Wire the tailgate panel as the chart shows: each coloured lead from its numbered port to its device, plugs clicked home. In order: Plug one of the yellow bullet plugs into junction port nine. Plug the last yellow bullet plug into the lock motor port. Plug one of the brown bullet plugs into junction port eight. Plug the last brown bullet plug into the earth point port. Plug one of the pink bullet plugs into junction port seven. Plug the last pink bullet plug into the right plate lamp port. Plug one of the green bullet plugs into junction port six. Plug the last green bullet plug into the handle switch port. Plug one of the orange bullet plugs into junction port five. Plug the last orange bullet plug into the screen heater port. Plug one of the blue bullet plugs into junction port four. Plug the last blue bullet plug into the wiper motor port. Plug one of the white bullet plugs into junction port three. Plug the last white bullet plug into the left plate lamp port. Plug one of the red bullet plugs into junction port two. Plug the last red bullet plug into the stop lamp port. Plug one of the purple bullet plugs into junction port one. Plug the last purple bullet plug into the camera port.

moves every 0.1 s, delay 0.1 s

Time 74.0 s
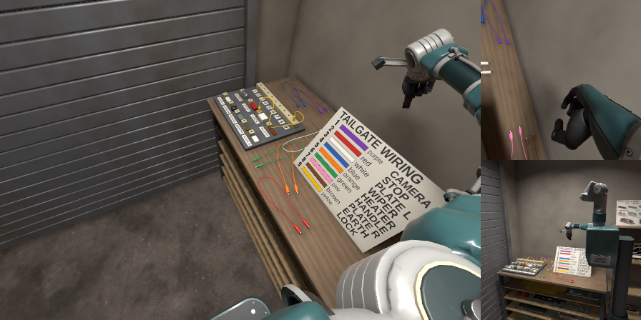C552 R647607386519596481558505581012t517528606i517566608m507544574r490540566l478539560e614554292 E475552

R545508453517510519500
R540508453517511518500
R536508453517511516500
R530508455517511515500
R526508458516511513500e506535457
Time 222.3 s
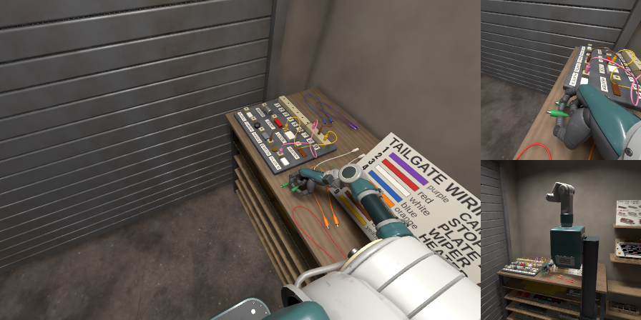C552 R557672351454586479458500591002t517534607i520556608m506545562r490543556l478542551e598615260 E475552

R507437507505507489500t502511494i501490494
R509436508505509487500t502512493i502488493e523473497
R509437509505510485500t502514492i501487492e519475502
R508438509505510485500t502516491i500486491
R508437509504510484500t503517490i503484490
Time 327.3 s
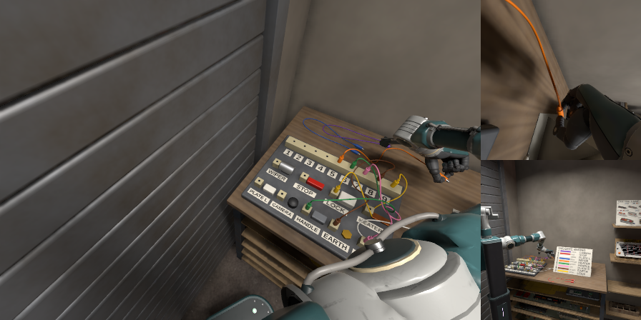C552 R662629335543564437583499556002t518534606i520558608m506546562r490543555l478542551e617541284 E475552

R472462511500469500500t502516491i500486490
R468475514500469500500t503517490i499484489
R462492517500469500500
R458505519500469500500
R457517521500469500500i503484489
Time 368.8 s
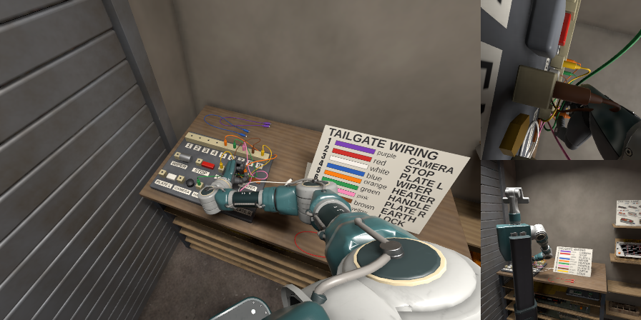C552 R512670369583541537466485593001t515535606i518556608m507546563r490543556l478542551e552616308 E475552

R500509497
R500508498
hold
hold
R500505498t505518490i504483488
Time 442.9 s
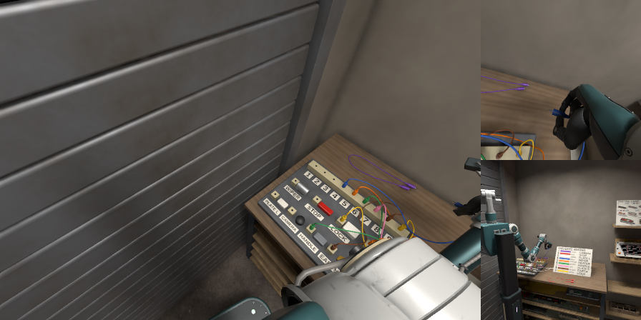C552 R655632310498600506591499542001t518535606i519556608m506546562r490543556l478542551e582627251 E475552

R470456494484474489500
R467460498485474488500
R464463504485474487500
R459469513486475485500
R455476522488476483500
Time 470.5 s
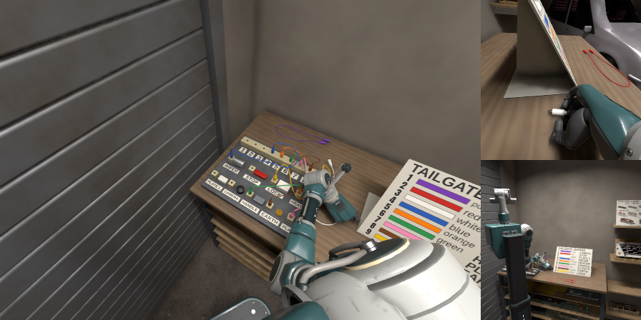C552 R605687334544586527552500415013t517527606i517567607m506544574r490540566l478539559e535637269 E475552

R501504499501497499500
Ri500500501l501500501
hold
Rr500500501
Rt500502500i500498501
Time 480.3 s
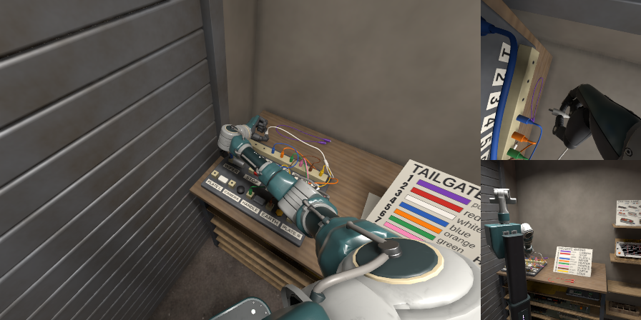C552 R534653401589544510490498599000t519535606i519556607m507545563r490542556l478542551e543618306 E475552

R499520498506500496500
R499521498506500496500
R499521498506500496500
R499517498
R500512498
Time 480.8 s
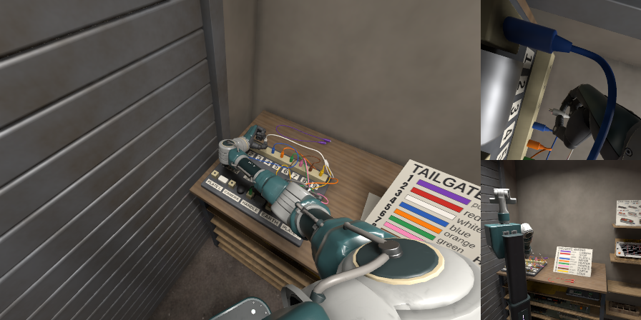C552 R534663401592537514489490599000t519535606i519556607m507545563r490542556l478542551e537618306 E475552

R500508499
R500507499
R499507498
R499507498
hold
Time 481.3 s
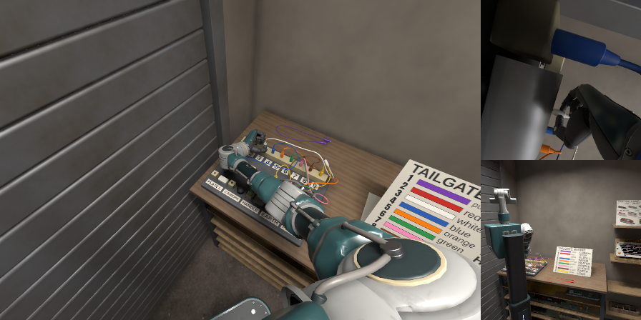C552 R534667401592537514489489599000t518535606i519557607m507545563r490542556l478542551e535618307 E475552

hold
hold
R500504497501500501500
R500504497502499502500
R500506497
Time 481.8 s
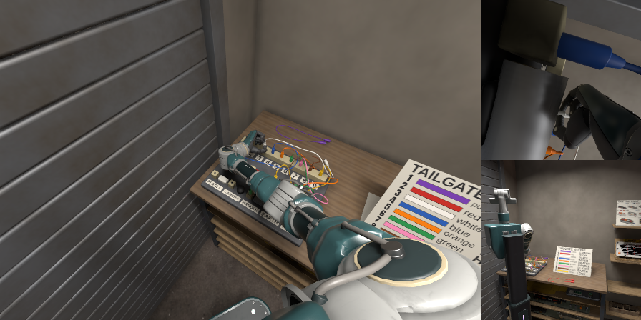C552 R534668402591538515489487599000t518535606i519557607m507545563r490542556l478542551e535618307 E475552

R500507497
R499509497500500501500
R499510497
R500510496
R500508496
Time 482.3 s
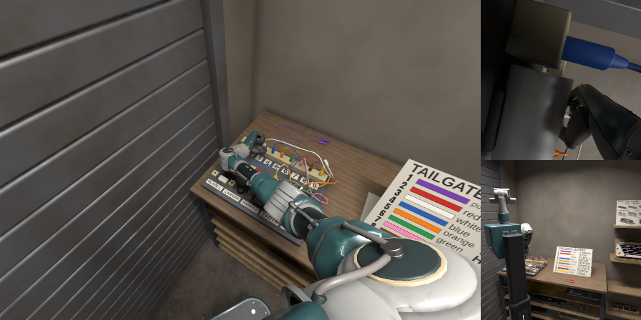C552 R534669402591539516489486598000t516535606i519557607m507545563r490542556l478542551e534618307 E475552

hold
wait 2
R500505497t503509496i502491496
R500503498500500500500t501500500i500499500
R501501498t500499500i500501500
R501498498501500499500t500498500i499502500
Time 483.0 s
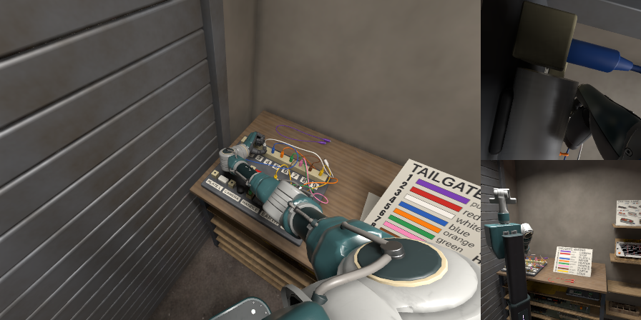C552 R533670402590540516489485598001t515535606i519557608m507545563r490542556l478542551e534618307 E475552

R501496498t501498500
R500495498t501497500i500502499
R498493498t501493500i499508500m500499504r500500503l501498502
R497491498t501492500m500499506r500499504l501498503
R494484497t501496500m500500506r500498507l501498506
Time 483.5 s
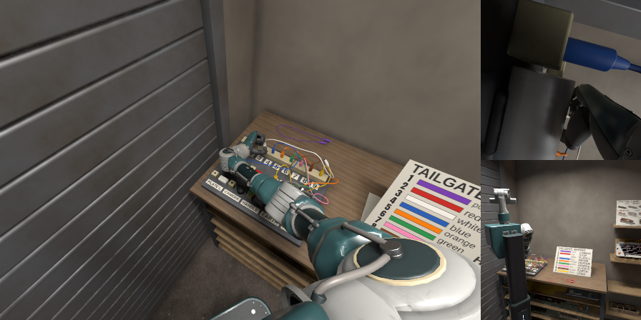C552 R533668402591539517488485598010t516529606i518564607m507544565r490542557l478541552e535618305 E475552

R493476497500501501500m500500506
R492464498499502504500t501501500m500500506r500500504l500499503
R493453498498504507500r500500502l500500502
R496442499497508513500r500500502l500500502
R502436499497511518500r500500502e506488513
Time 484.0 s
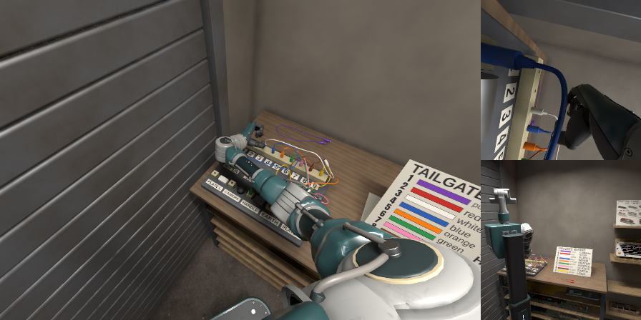C552 R530652401588546512494486599014t517526606i517567608m507544574r490540564l479539558e540618306 E475552

R515439497498513522500
R530449494499515525500r500500501
R546467491500516525500
R558482489501515525500
R565495488503515523500
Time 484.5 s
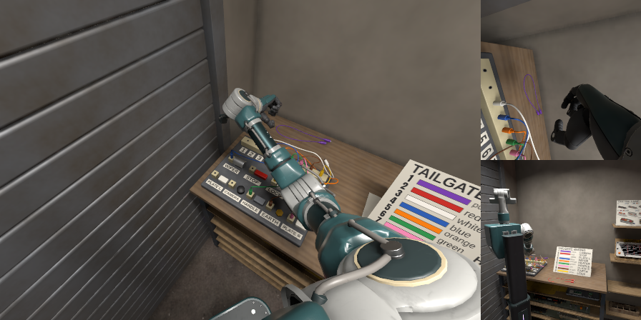C552 R543629398562578492523492597014t517527606i517567608m507544574r490540566l479539559e550615308 E475552

R566500487505515522500
R566504486505515520500
R566505486506514520500
R566505486508515519500
R565507486509516518500
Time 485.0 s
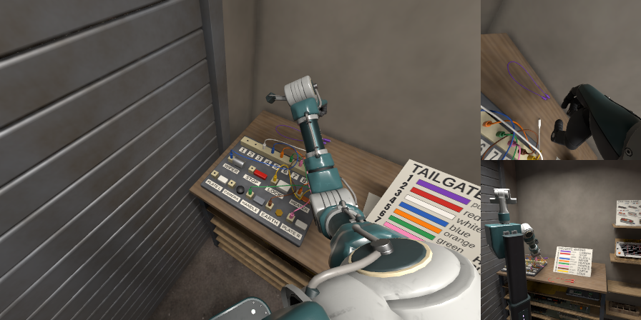C552 R576631392524596488549498587014t517527606i517567608m507544574r490540566l479539559e564619300 E475552

R557520486511518516500
R547535487512520515500
R533551488513520513500
R523558490513519511500e491518475
R515560490512518509500e488516477
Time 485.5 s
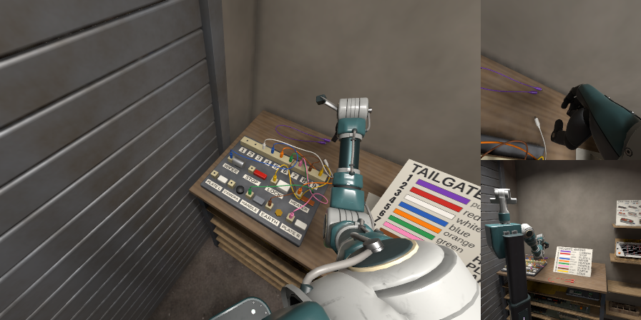C552 R599648387495600506575500566014t517527606i517567608m507544574r490540566l479539559e565626288 E475552

R512556491512516508500
R509549492511514506500
R508542493510512505500
R505531495507509503500
R503523496505506502500
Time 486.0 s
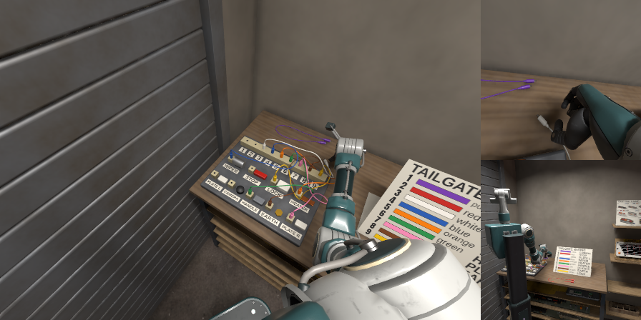C552 R605673384486595527589500545014t517527606i517567608m507544574r490540566l479539559e559631281 E475552

R502513498504504501500
R501508498
R500502498501501500500
hold
hold
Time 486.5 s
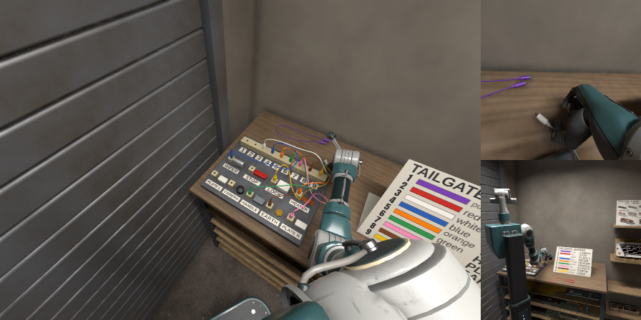C552 R606679384486594532592500540014t517527606i517567608m507544574r490540566l479539559e557631280 E475552

hold
R497501501501499500500
R494504503502498501500
R491507505504497502500
R489509507505496502500
R489511507505496502500
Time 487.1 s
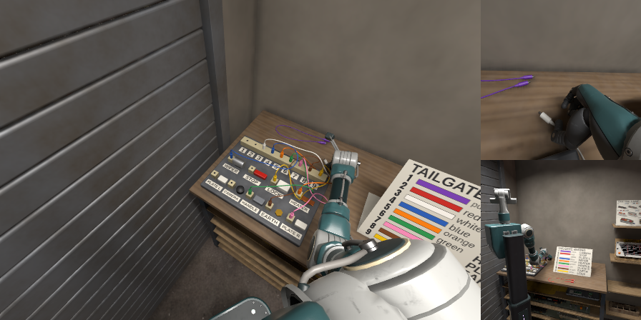C552 R604681386483592535590500543014t517527606i517567608m507544574r490540566l479539559e557631280 E475552

R490511506505497503500
R494511504505498503500
R496510503505499502500
R498508501
R499505500502500501500
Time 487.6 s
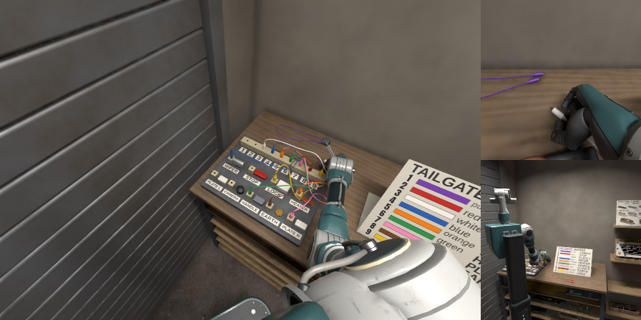C552 R600687389478588541588500547014t517527606i517567608m507544574r490540566l479539559e557631281 E475552

hold
R500500499501500500500
hold
hold
hold
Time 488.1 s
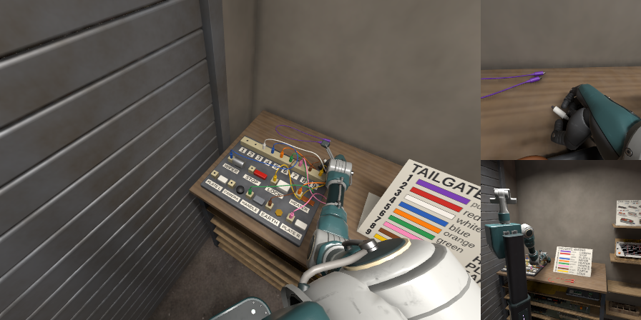C552 R600688389478588543588500547014t517527607i517567608m507544574r490540566l479539559e557631281 E475552

hold
R499499499t500500501
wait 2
R499500499t500505500i500495500
hold
Ri501495500
Ri501495500
Ri501495500
Rt500502500i501495500
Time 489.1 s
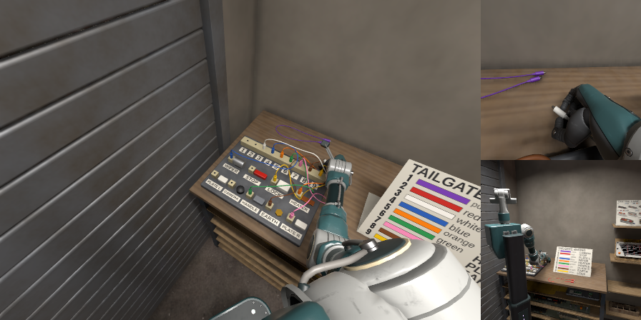C552 R600688390478588543588500547005t518532606i518560608m507544574r490540566l479539559e557631281 E475552

Rt500503500i500499500
R499500499t500505498i500495497m500500499r500500499
Rt501511494i502489493m500500497r500500497l500500498
Rt501516491i503484489l501500497
Rt501510495i502489493m500500497r500500497
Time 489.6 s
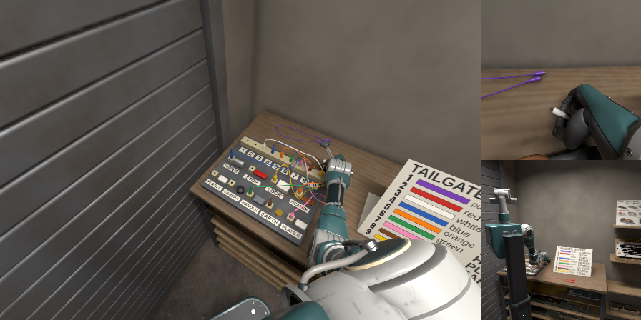C552 R600688390478588542588500547001t518535605i519557607m507544572r490540564l478539558e557631281 E475552

Rt501506498i501491496m500500497r500500497l501501497
Ri501492496m500500497r500500497
R499499500m500500497r500500497l500500498
Rm500500497r500500497l500500498
hold
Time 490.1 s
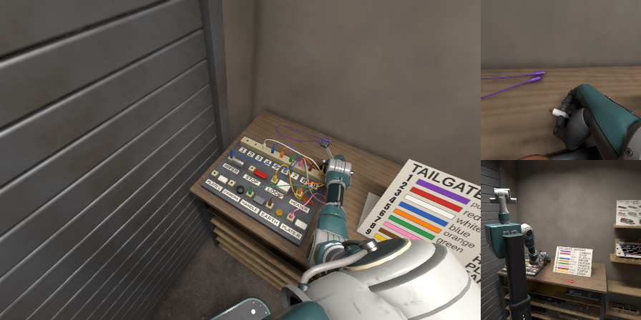C552 R599688390478588543588500547001t517535605i518557608m507544567r490540560l479540554e557631282 E475552

Rm500500497r500501497l500501498
Rm500500497
hold
R500494499m500501498r499501499l500501499
R499485498
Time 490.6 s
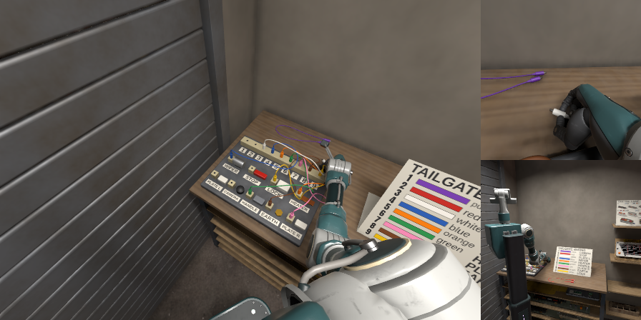C552 R599688390478588542588500547001t517535605i518557608m507544563r490541557l478541552e557631281 E475552

R500472498
R500461498499499500500r500502499
R501451497497498499500t502507497i502491495
R502443496495497497500
R501438495493495496500t502509496i502490494
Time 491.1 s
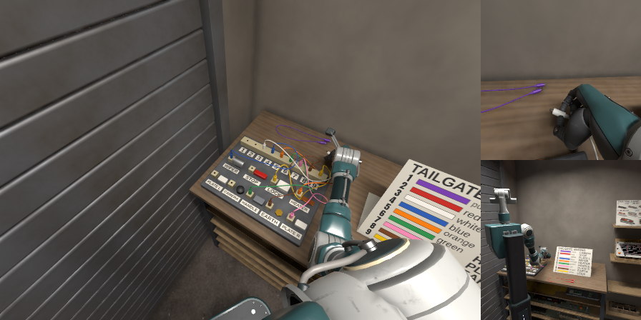C552 R600667389479590539587500549001t517535605i519557608m507545562r490543556l478542551e558631280 E475552

R499437495491493495500t502510495i502488493e521489512
R494438496488490493500t502512494i502487492e524486517
R488438496486487491500t502514493i503485491
R481439496485485489500t503515492i503484489
R476440496485483487500
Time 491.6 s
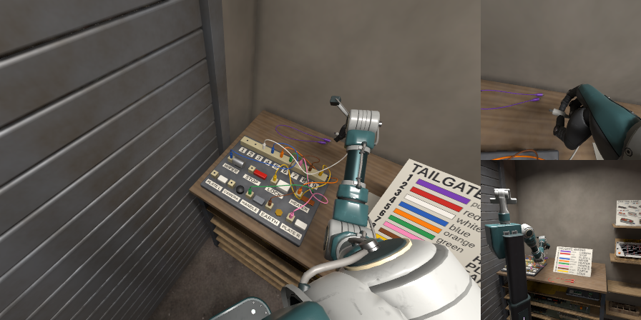C552 R596636386487598516577500563001t517535605i519556608m507545562r490543556l478542551e568624288 E475552

R472444496485481485500
R468449496485481484500
R463456496486480483500
R457462497487480482500
R450470497489480482500
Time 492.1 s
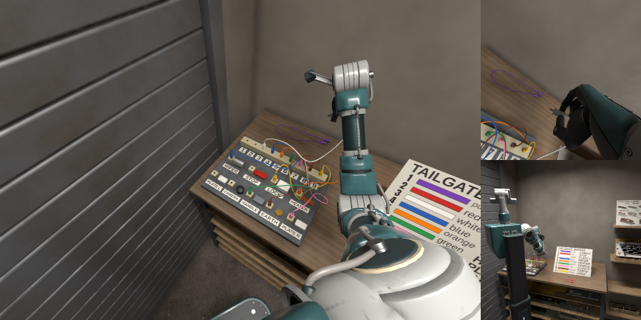C552 R578611384519598490549499587001t517535605i519556608m507545562r490543556l478542551e574613301 E475552

R444478497491480482500
R442485497492480482500
R443490497494481483500
R450494497496484486500
R459496497497487488500
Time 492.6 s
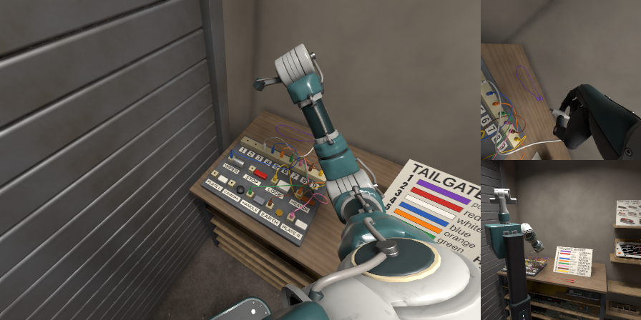C552 R554604383548587490521500598001t517535605i519556608m507545562r490543556l478542551e568607310 E475552

R470496497498491491500
R479497497499494494500t503511495i503488492
R488498498500496497500t502506497i501492495l500501499
R495499498t502505498i502493496
hold
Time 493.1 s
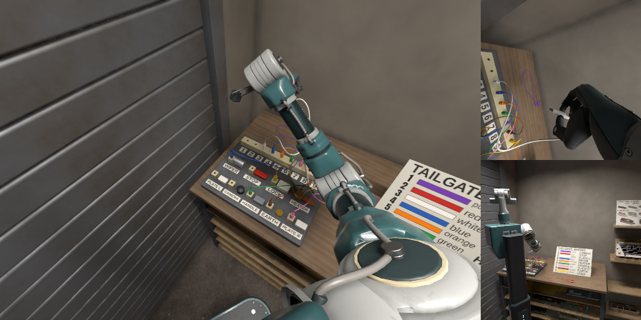C552 R545603383557582494510500600001t518535605i518557608m507545562r490543555l478542550e564607313 E475552

hold
hold
hold
hold
hold
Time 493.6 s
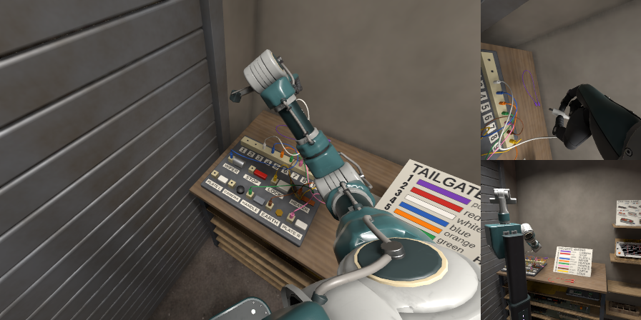C552 R545603383557582494510500600001t518534606i520557608m507545562r490544555l478543550e564607313 E475552

R491504496500498499500
R481509494500495498500
R470516491500493496500
R463520489500491495500
R455525487500489495500
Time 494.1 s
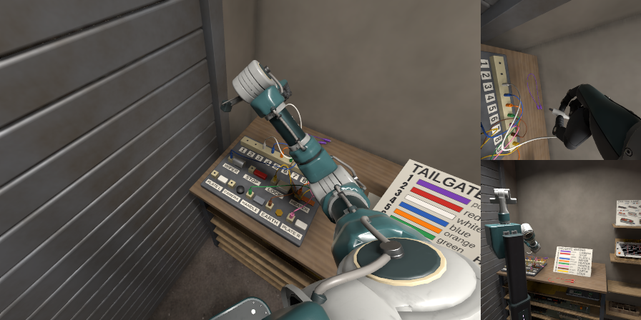C552 R534609380561579500501500600001t518534606i520557608m507545562r490544555l478543550e560610311 E475552

R450528486500487494500
R448530485501486494500e483511493
R448531485502486493500
R450533486502487492500
R450535487502488491500
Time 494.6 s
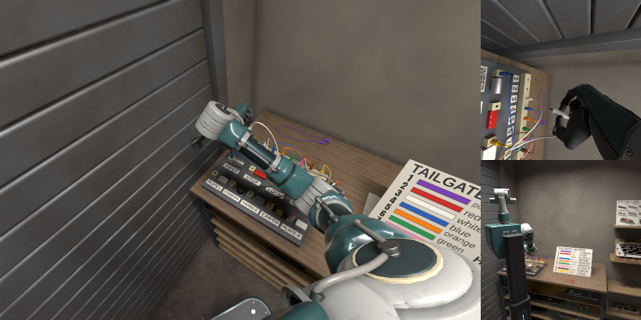C552 R509624375569571516477500597001t518534606i520557608m507545562r490544555l478543550e550616307 E475552

R451537489503489489500
R453539490504489488500
R458540491505490487500i500492495l500499501
R463539492506491487500t502508497i501490494
R472536495505494490500t502510496i502489493
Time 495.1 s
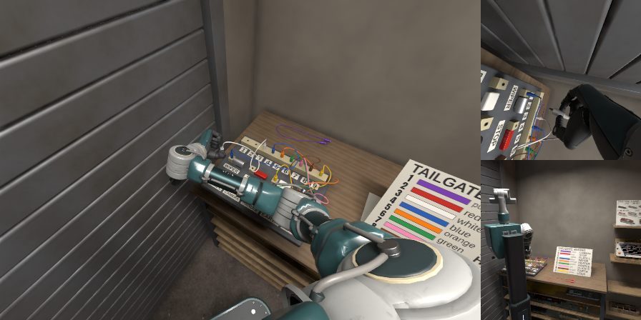C552 R487644371578552534460500592001t519534606i519557608m507545562r490544555l478542551e536620303 E475552

R480533496503496493500t502512495i502487492l501500500
R489527497502497497500t502513494i500485490e489501497
R495520498501498499500t503515492i497485489
R499512499t504513493i500486490
R500507498t503509496i501490494
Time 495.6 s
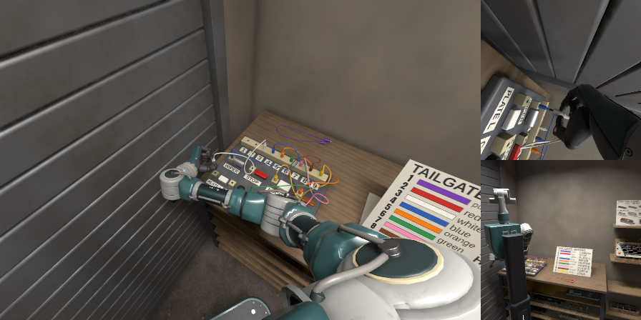C552 R481656371580546539456500590001t518535606i519556607m507545562r490544556l478542551e531621301 E475552

R499502498t502506498i501493496
hold
hold
Rt502507497
R500501499500500499500
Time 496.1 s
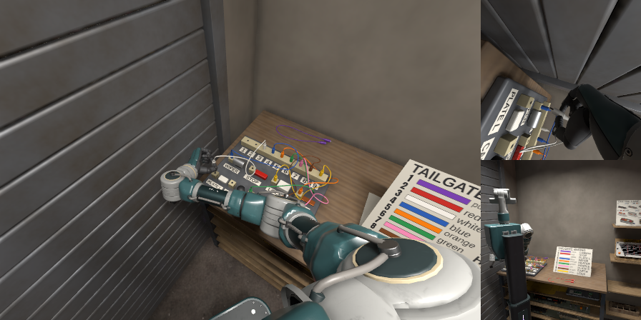C552 R481657371580546539456500590002t519534607i519556608m507545562r490544556l478542551e531622301 E475552

R499506499500500496500
R498512498499500492500
R497517498499500489500
R498519499499500488500
R499517499499500492500
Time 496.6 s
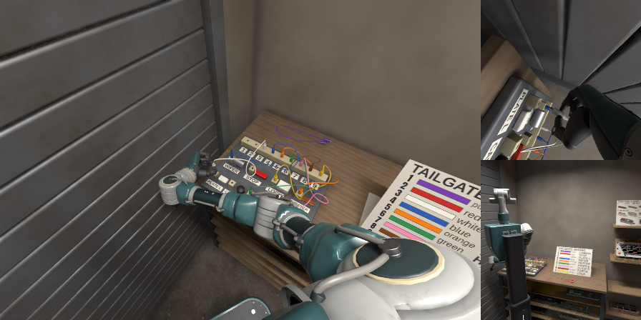C552 R481663371585535539456507590002t520534607i519556608m507545562r490544556l478542551e524621300 E475552

R499512498
R500509498
R500507498
R500507499t500507497
R499507499
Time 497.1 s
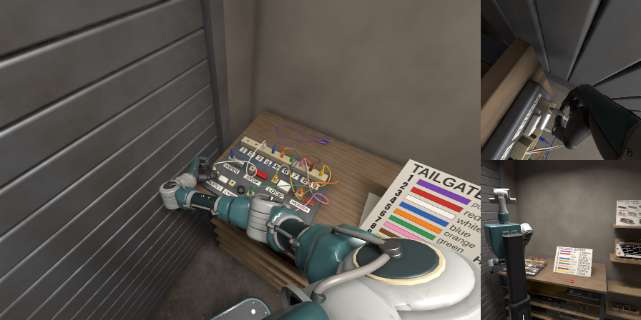C552 R481668371586533539457508590002t519534606i519556608m507545562r490544556l478542551e521621299 E475552

Rt501509496i502491495
R501504498t502510495i502489493
Rt502512494i502488492
Rt503514493i503486491
Rt503516492i503484488
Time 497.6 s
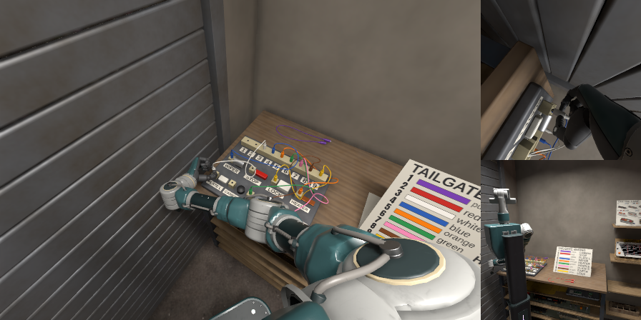C552 R481669371586533539456508590001t518535605i521557608m507545562r490544556l478542551e521621299 E475552

R501504496501500500500t503515492i501483487
R501503496502500501500i503484489
R501505497502500502500
R501507497
R501508497
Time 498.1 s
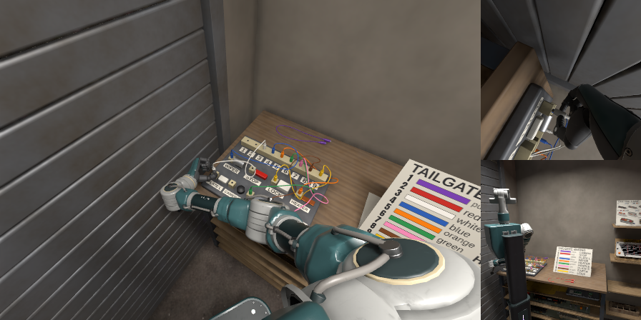C552 R481669371585534540456504590001t517535605i519557608m507545562r490544556l478542551e521622299 E475552

R501509497
R501510497
R501511497t503515492
hold
hold
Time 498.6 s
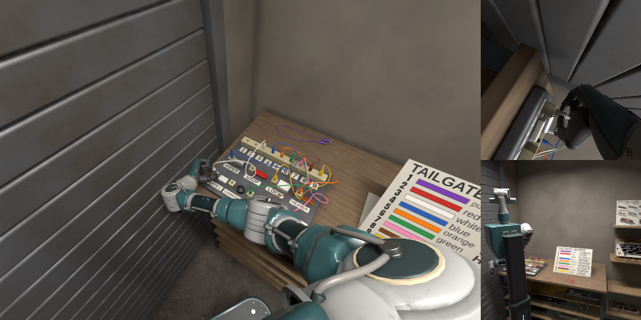C552 R480671372585534540456504590000t515535605i519557608m507545562r490544556l478542551e520621299 E475552

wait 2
R501505497500500499500t503510495i502489494
R501503498500500500500t501502499i501497499
R500501498t500499500i500501500
R500499499t500498500i500501500
R500498499t501498500i500502500
